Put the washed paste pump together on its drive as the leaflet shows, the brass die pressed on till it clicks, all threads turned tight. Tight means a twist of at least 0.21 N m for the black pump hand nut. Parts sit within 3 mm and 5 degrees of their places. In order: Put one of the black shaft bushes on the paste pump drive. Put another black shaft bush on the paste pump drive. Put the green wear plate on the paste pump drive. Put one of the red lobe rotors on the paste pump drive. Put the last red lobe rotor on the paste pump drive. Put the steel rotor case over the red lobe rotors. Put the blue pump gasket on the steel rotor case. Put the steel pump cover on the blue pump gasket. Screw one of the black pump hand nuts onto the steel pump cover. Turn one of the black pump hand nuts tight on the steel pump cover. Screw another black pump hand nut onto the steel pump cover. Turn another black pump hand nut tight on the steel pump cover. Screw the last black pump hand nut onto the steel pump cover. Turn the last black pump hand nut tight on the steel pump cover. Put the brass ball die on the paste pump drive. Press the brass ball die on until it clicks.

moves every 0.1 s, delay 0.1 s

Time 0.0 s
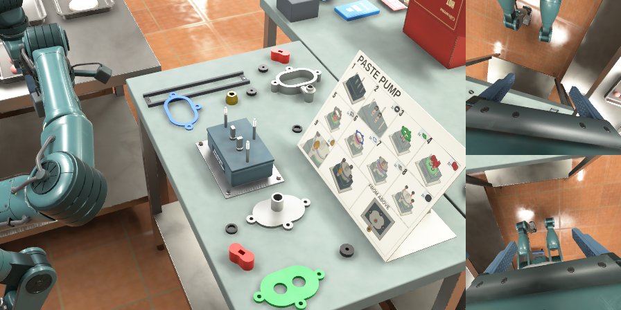C543 R423684461500600500548500412110e444643389 L387693520500600500451500587110e337649573

hold
B503502497
B511505491
B523510482
B534515473
B543520466
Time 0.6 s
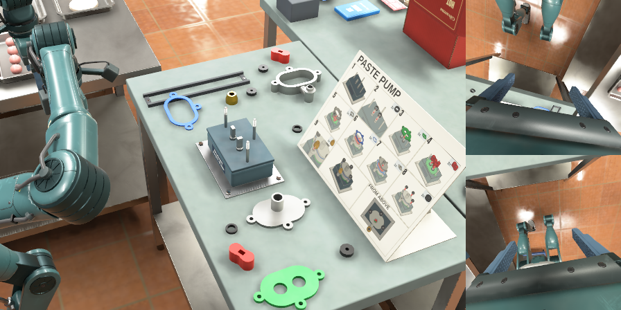C543 R430684465500600500544500410110e447643392 L397693524500600500455500589110e349649581

B550523460
B555524456
B558525454
B558525454
B556524455
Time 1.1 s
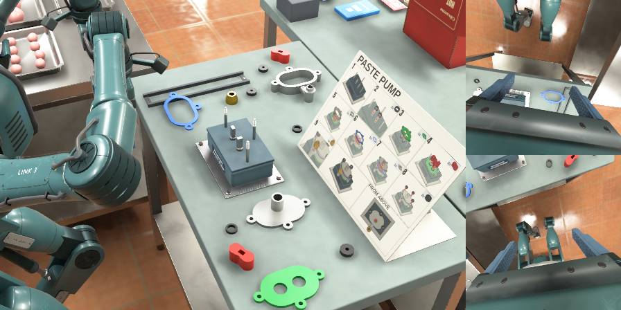C543 R450684474500600500530500405110e455643398 L426693538500600500469500595110e383649598

B551523458
B545520464
B536516471
B526512478
B516507487
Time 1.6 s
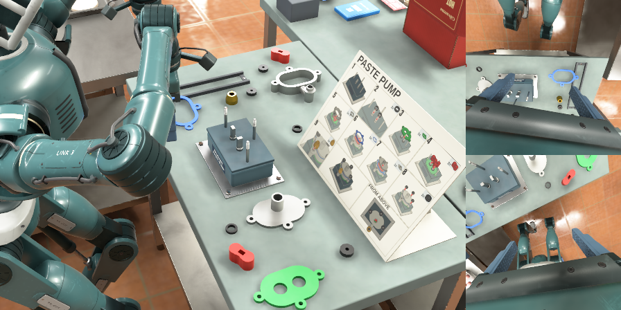C543 R471684479499600500516500401110e466643404 L457693546500600500483500599110e428649613

hold
hold
hold
hold
hold
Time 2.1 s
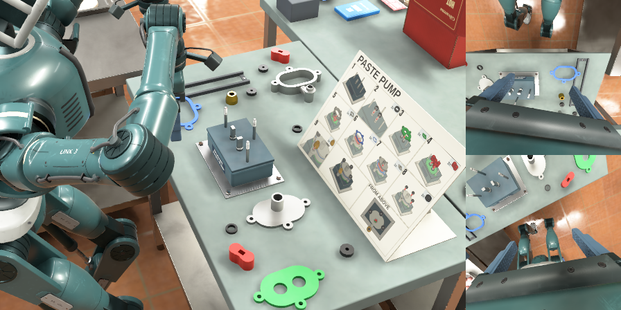C543 R472684479500600500515500401110e467643404 L458693546500600500484500599110e430649614

hold
hold
R504509499500502500496 L508504501500491501494
R509519498500505500487 L518510503499480502482
R514532496500509500500 L529515504499470503500
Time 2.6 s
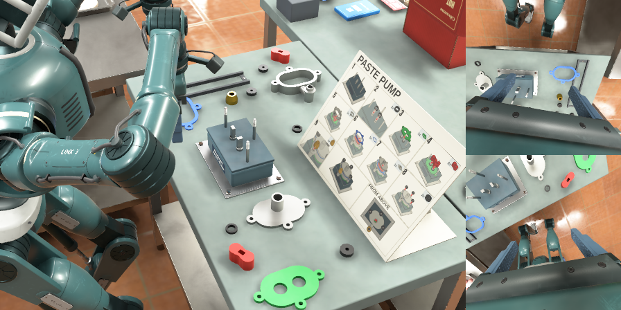C543 R473687479500600500513500401102e467644404 L460694546499600500474500597102e430649614

R518542495500512500489 L536518505498463504482
R522549494500514500500e505520494 L539520505497458504500e509506495
R524552494500515500487e505521495 L540521505497457503484e509505495
R524553494500515500500e506523496 L541520506496457502500e510507495
R524554494500515499487e506524498 L542521505496457501485e510508495
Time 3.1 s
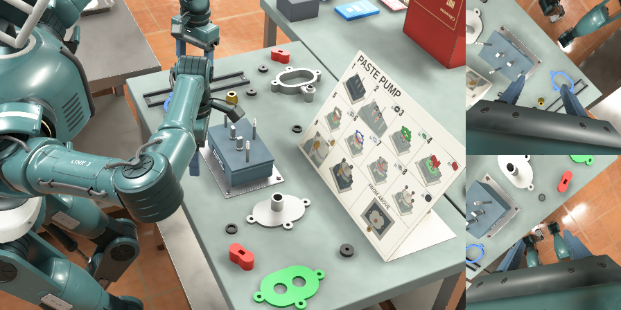C543 R486715475499600500485500401075e471657401 L483706550495599491412500547067e437654611

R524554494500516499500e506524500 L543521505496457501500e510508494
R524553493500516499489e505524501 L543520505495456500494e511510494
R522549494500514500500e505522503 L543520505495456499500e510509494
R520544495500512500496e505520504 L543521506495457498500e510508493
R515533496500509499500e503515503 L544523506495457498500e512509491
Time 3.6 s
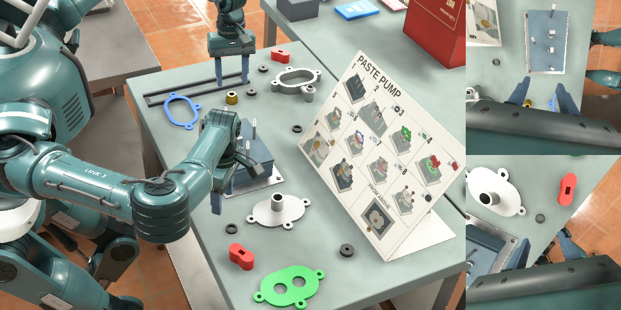C543 R497740472499600500461499408052e473667402 L504716553504598483403499475052e442658607

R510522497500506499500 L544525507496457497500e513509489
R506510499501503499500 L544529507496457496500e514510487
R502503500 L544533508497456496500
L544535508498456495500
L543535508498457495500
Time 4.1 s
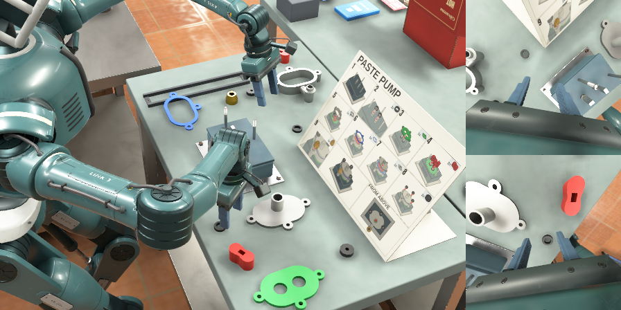C543 R501749471500600500454500411052e475672403 L527732557522597488452500412052e450663600

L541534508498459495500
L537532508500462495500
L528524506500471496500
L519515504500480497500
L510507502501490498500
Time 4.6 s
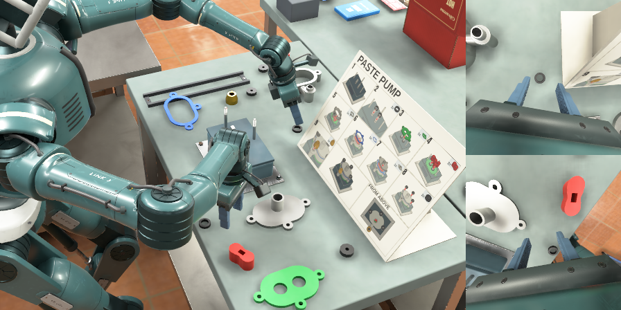C543 R501749471500600500454500411052e475672403 L547748562533594506519500402052e461675582

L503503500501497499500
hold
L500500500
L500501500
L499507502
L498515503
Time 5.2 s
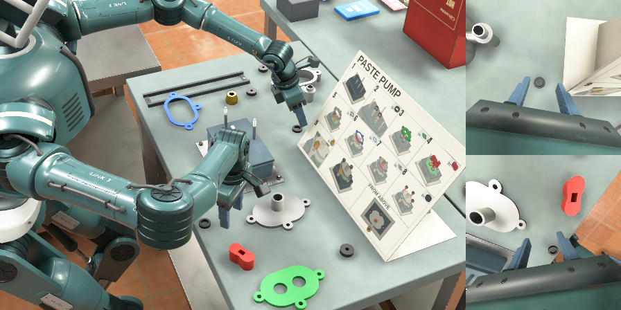C543 R501749471500600500454500411052e475672403 L548749562533594508522500402052e462675581

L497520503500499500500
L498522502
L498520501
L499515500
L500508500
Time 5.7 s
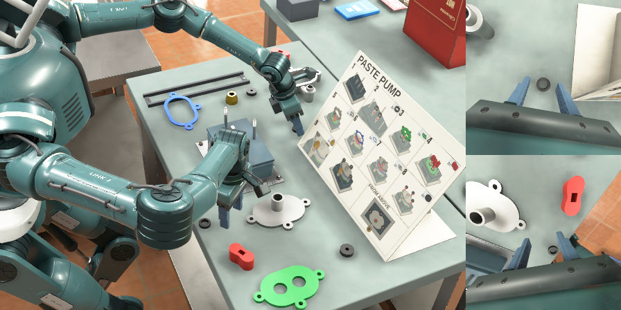C543 R501749471500600500454500411052e475672403 L546759563533594508523500403052e462681580

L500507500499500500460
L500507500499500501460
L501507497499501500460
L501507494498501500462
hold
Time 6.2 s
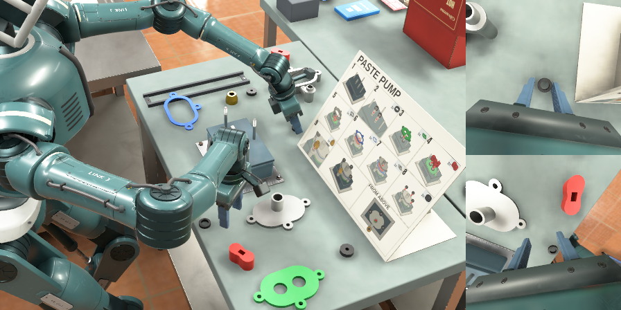C543 R501749471500600500454501411052e475672403 L546759564534594509523501403028e462681580

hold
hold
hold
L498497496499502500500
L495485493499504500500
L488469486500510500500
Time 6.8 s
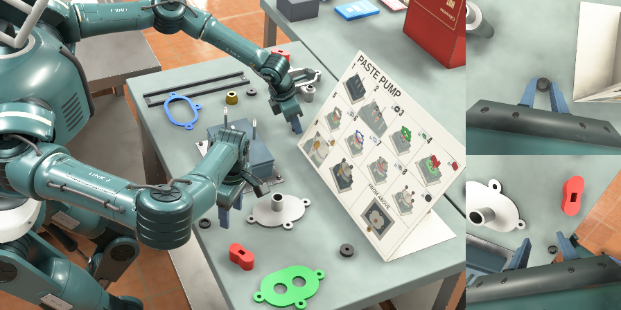C543 R501749471500600500454501411052e474672403 L546759563533594508522500402027e462681581

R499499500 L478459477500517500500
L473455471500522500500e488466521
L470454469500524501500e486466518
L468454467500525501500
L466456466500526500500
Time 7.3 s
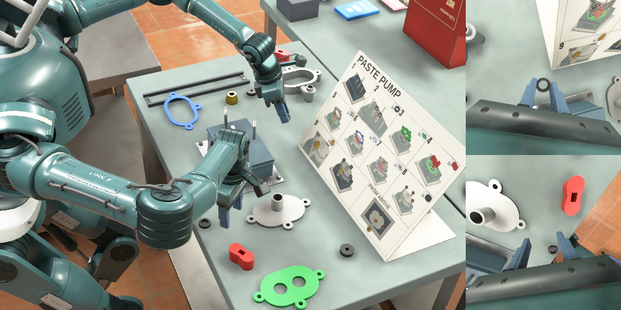C543 R501749471500600500454500411052e474672403 L533736549534594495486500401027e455662593

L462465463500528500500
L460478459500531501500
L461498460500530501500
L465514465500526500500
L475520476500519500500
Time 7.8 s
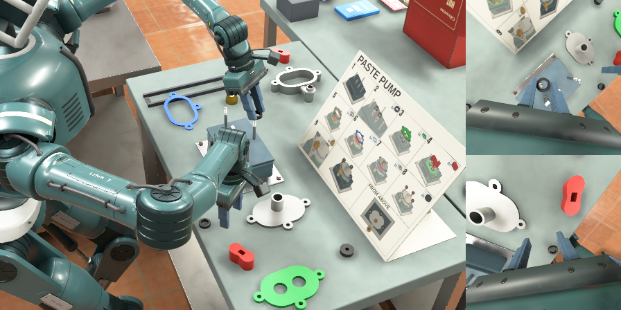C543 R501749471500600500454501411052e475672403 L515724530528594480441500419027e451657596

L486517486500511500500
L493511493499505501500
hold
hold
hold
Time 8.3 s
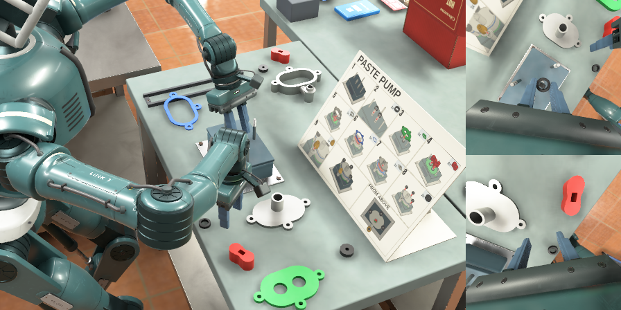C543 R501749471500600500454500411052e475672403 L507731522523594475427500432027e453661595

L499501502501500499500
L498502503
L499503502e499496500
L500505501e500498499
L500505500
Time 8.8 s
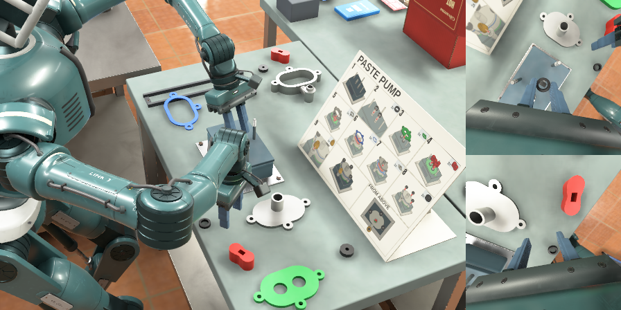C543 R501749471500600500454500411052e475672403 L507732523524594475427501432027e452661595

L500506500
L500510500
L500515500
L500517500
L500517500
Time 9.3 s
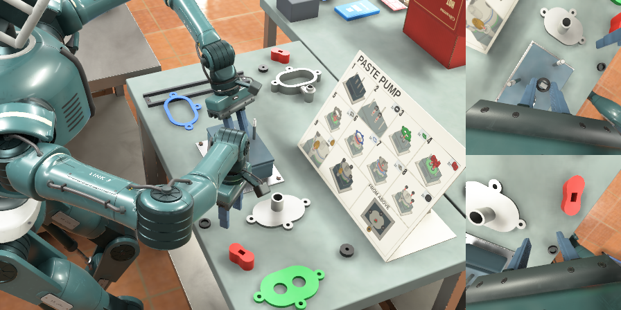C543 R501749471500600500454501411052e474672403 L507737523524594475427501432027e453663595

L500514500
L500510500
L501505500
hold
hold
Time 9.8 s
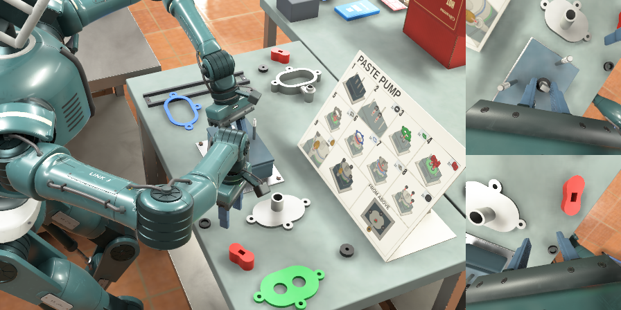C543 R501749471500600500454501411052e474672403 L507743523524594475426501432027e454666594

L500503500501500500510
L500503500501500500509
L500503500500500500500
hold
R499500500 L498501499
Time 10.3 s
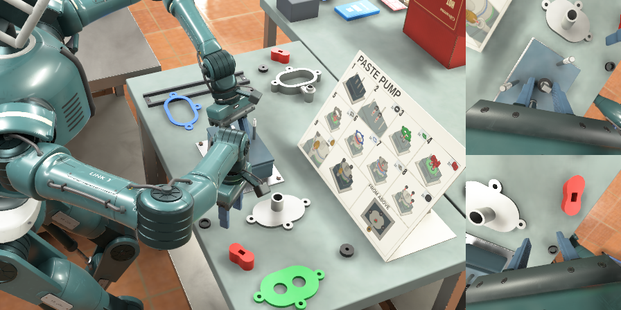C543 R501749472500600500454500411052e475672403 L507743524524594476426501432035e454666595

R492500502 L498492499
R484500505 L499480499
R475499508 L500466502
R469500509 L498461508501498500500
R473500508 L493464527503493502500
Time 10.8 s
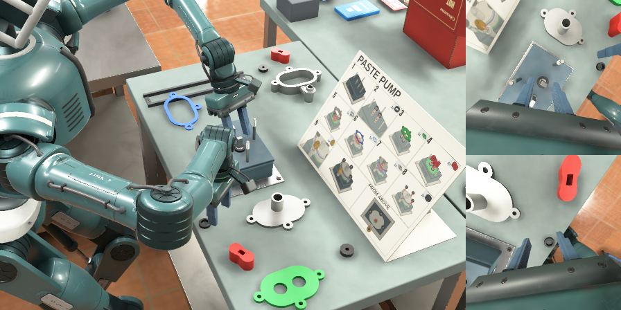C543 R492749474500600500454501411052e474672403 L506733524524594476427501432036e453662596

R481500505500501501500 L488471546504488504500e474480525
R490500503 L484480557504486506500e469485529
L482488561504485507500e467492530
L482501563504484507500
L482513563504484507500
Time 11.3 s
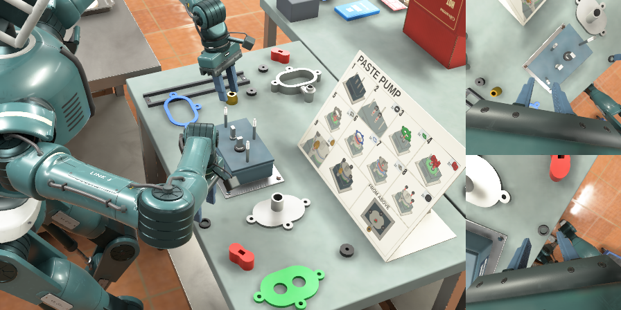C543 R485749476500600500453500412052e475672403 L498721554519597488447500415036e435654612

L482519562504484507500
L482520561504484507500
L482521561503484507500e471510518
L482520560502485507500e474508514
L483518556502486507500e477510512
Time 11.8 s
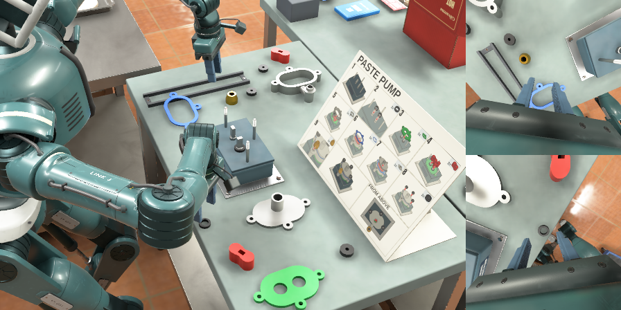C543 R485749476500600500453500412052e475672403 L488731585509600497472500404036e422660622

L484517550502487507500
L488514538501490505500
L492509525501493503500
L496503513
L499501504
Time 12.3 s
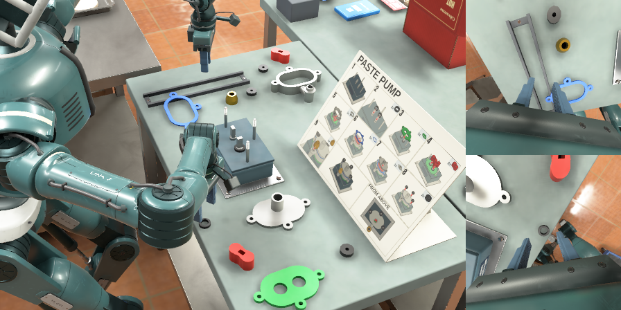C543 R485749476500600500453500412052e475672403 L481738606500600500491500400036e412665627

hold
hold
R500508500
R500516499
R500521499499499500500
R500523499
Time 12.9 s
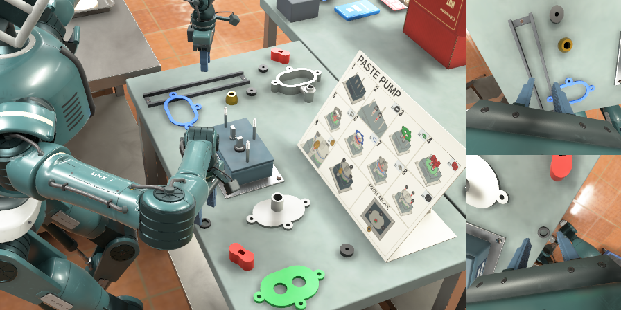C543 R485753476500600500453500412052e475675404 L481738606500600500491500400036e412665627

R500520500
R500515500
R500508500e501500501
hold
R500504500500500500460
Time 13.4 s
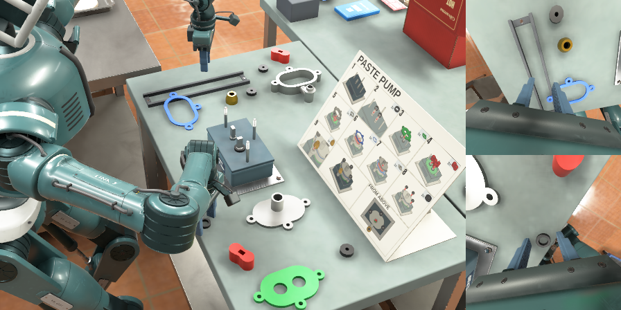C543 R485760476500600500454500411052e476677405 L481738606501600500491500400036e412665627

R500504499500500500460
R500504500500500500460
R500504500500501500463
hold
R500504500500500500500
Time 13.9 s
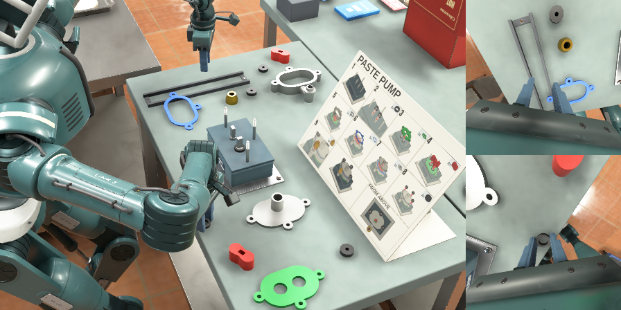C543 R485760476500600500453500412026e476677405 L481738606501600500491500400036e412665627

hold
hold
R501495502
R503485506
R507474520
R510469533
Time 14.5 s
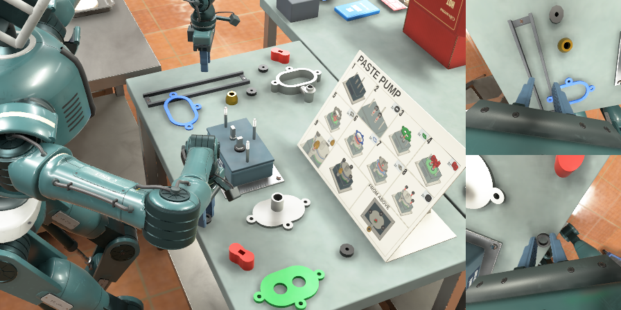C543 R487754480500600500453500412026e477675408 L481738606500600500491500400036e412665627

R512467542
R514466547
R514468550
R515470551500500499500
R516473552
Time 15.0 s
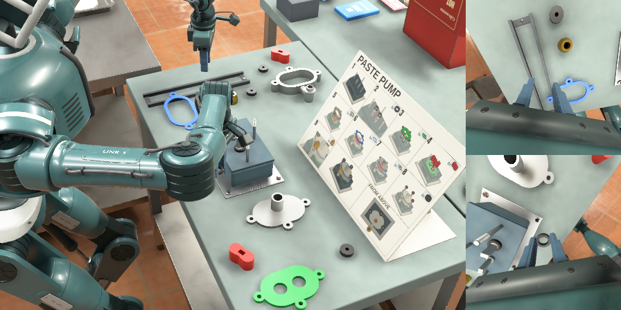C543 R494737505500600500453499412026e483668431 L481738606500600500491500400036e412665627

R516477553
R515486551e497495552
R513495547
R511502535
R508505523
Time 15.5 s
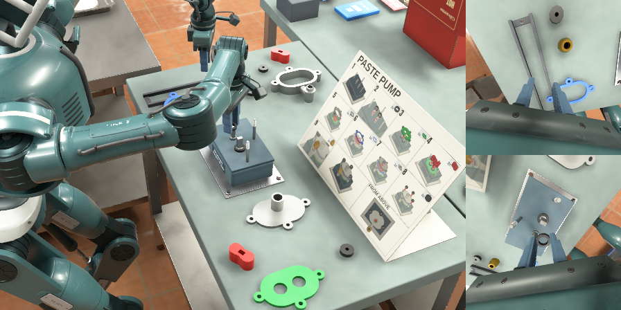C543 R500730530499600499453499412026e482667454 L481738606500600500491500400036e412665627

R504504511
R501502503
hold
hold
hold
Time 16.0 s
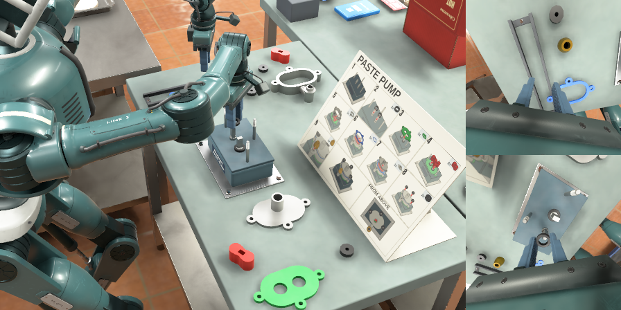C543 R502731534500600500453500412026e481668461 L481738606500600500491500400036e412665627

R498501499
R497503498
R498504498501500500500
R499505499
R500506500
R500507500
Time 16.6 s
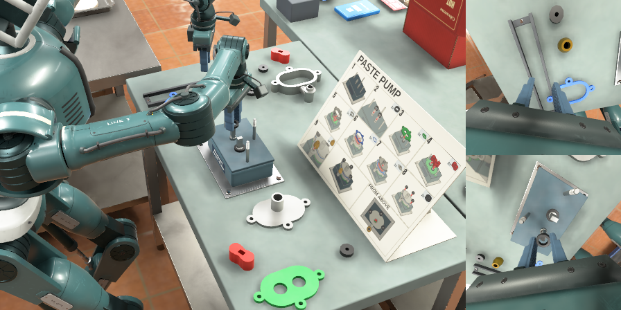C543 R501733533500600501453501412026e481669460 L481738606500600500491500400036e412665627

R500510500
R500515500
R500517500
R500517500
R500514500
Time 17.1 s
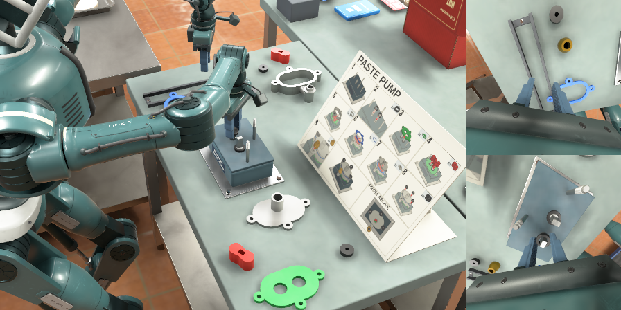C543 R501739533500600501453501412026e482673460 L481738606500600500491500400036e412665627

R500510500
R500505500
hold
hold
R500502500500500500510
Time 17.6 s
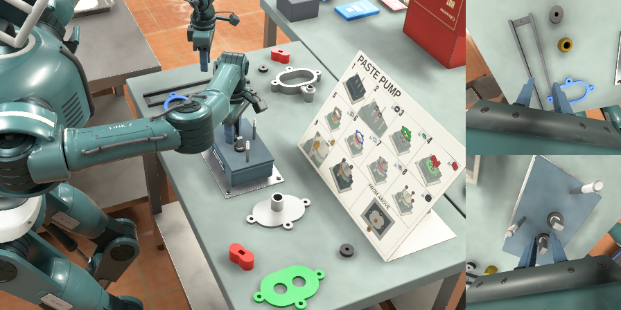C543 R501743533500600501453501412026e481675460 L481738606501600500491500400036e412665627

L500500500
hold
hold
R499497498
R499487498
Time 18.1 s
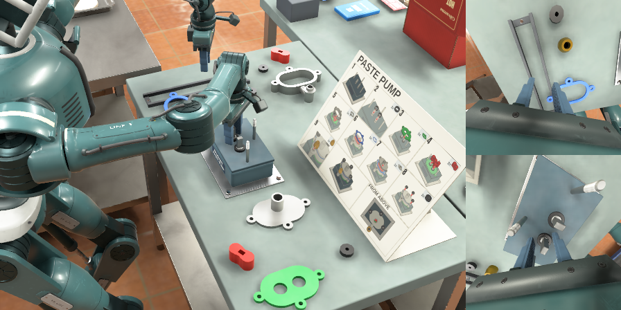C543 R501743533500600501453501412036e482675460 L481738606500600500491500400036e412665627

R501473498500501500500
R501463497500503500500
R505460486500509500510
R510462469500520500500
R515472454500529500519
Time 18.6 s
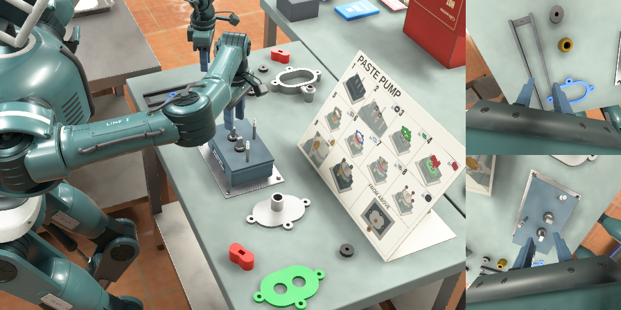C543 R503725526500600501440501420046e482664452 L481738606500600500491500400036e412665627

R518485446500535500500
R519498443500537501512
R519508443500537501500e497498453
R519515443500537500508
R519519444500537500500
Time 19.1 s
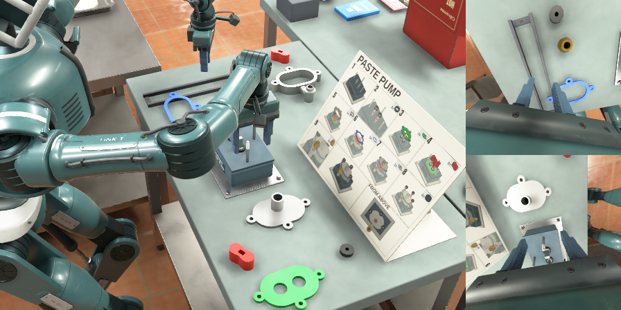C543 R513723499500600501405501470071e482661431 L481738606500600500491500400036e412665627

R519521445500536501507
R519522445499536501500
R519521445499536500508
R519521445500536500500
R519521445500536500507
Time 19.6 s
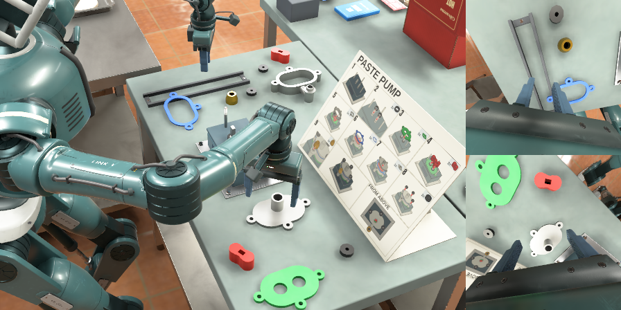C543 R523734468500600500407500538089e478666410 L481738606500600500491500400036e412665627

R519521445500535500500e489508477
R518520447500534500507e491507482
R516519451499532500500e492508486
R514516460499526499500e495507491
R510511471500518499500
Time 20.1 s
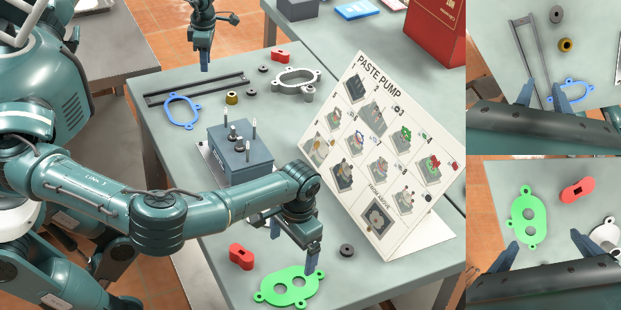C543 R533745440500600500449500586104e472671399 L481738606500600500491500400036e412665627

R506506483500511500500
R503502493
R501500499499501500503
hold
hold
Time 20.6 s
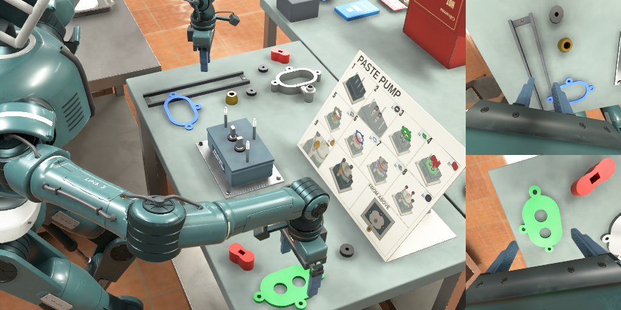C543 R535748433500600500462500592107e471673398 L481738606500600500491500400036e412665627

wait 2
R502507502501499500500
R503514504
R504520504
R504523504500499499500
R502521502
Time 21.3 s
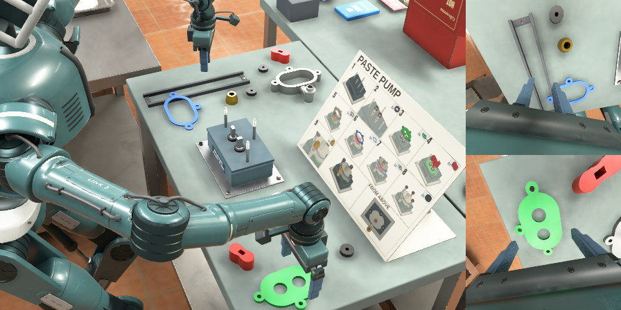C543 R537753435500600500461499592107e473676400 L481738606500600500491500400036e412665627

R501515501
R500507500
hold
hold
R500500500500500500460
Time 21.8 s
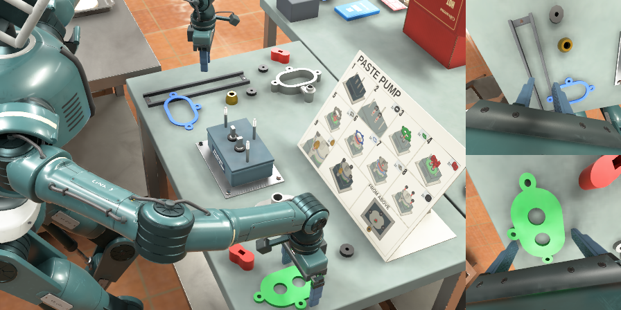C543 R537760435500600501460500592107e474679401 L481738606500600500491500400036e412665627

R500500500500500500460
R500500500500500500460
R500500500500500500460
R500500500500500500460
R500500500500500500490
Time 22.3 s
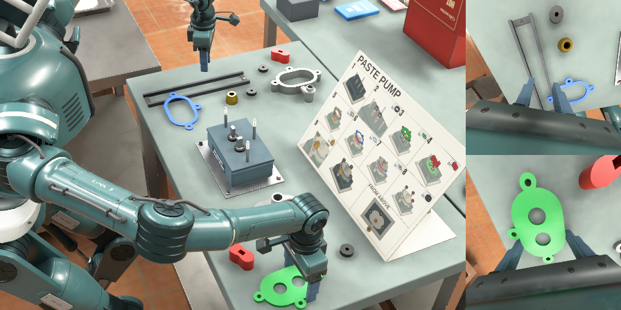C543 R537760435500600501460500592083e474679401 L481738606500600500491500400036e412665627

R500500500500500500490
R500500500500500500490
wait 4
R499490502500499500500
R497480507500497500500
R493471522500491500500
R487468537500484501500
R483468547500479501500
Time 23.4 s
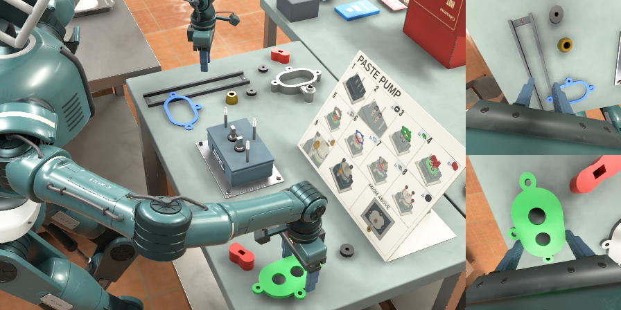C543 R535750442501600501451500587083e474674401 L481738606500600500491500400036e412665627

R481470551500477500500
R480471553500476500500e509483520
R480472554500476501500e510483525
R480473554500476501500
R480473554500476500500
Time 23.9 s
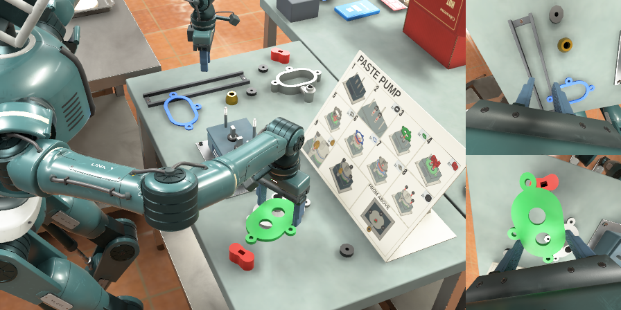C543 R524734470500600500418500557083e478665413 L481738606500600500491500400036e412665627

R480473554500476500500
R480473554500476500500
R481476555500476500500
R481481556500475500500
R479493557500474500500
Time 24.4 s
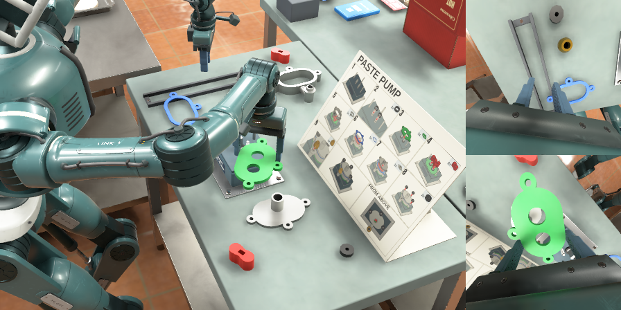C543 R513720500500600500401500514083e482660433 L481738606500600500491500400036e412665627

R479503558500474500500e500501549
R480507555500476500500
R482507550500478499500
R487507537500483499500
R492507524501489500500
